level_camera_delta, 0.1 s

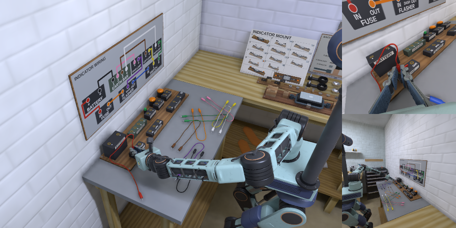R -167 946 892, -50 45 74, 83 2 55, 11. Base. Camera 1009, 0 63 77, 100 0 0

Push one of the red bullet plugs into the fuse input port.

R500512499498500499489 B500500500
